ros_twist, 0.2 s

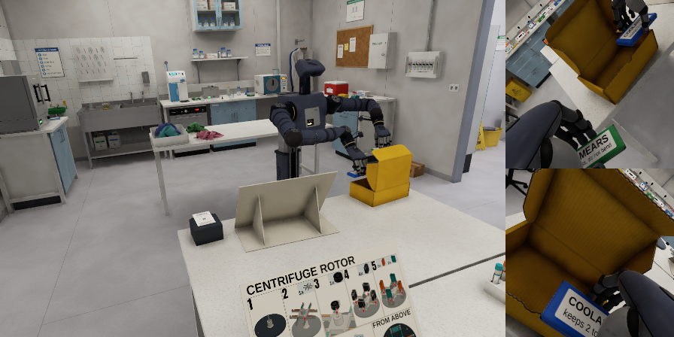R 532 -66 131, 4 2 -100, 99 -16 3, 53, tips 15 15 125, 21 83 125, 4 83 125, -12 83 122, -28 79 109. L 430 250 173, 3 -2 -100, -86 51 -3, 32, tips 15 -25 124, 21 -72 126, 4 -72 125, -12 -72 121, -27 -69 109. Base. Camera 1486 -1398 726, -78 53 -34, 58 82 -5

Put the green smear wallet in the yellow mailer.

right_twist: {linear: {x: 0.139, y: 0.160, z: -0.039}, angular: {x: -0.08, y: 0.07, z: -0.01}}
right_gripper: {position: 0.038}
right_thumb: {thumb_x: 0.000, thumb_y: 0.000, thumb_z: 0.000}
right_index: {index_x: 0.000, index_y: 0.000, index_z: 0.000}
right_middle: {middle_x: 0.000, middle_y: 0.000, middle_z: 0.000}
right_ring: {ring_x: 0.000, ring_y: 0.000, ring_z: 0.000}
right_little: {little_x: 0.000, little_y: 0.000, little_z: 0.000}
left_twist: {linear: {x: 0.000, y: 0.000, z: 0.000}, angular: {x: 0.00, y: 0.00, z: 0.00}}
left_gripper: {position: 0.017}
left_thumb: {thumb_x: 0.000, thumb_y: 0.000, thumb_z: 0.000}
left_index: {index_x: 0.000, index_y: 0.000, index_z: 0.000}
left_middle: {middle_x: 0.000, middle_y: 0.000, middle_z: 0.000}
left_ring: {ring_x: 0.000, ring_y: 0.000, ring_z: 0.000}
left_little: {little_x: 0.000, little_y: 0.000, little_z: 0.000}
cmd_vel: {linear: {x: 0.000, y: 0.000}, angular: {z: 0.00}}
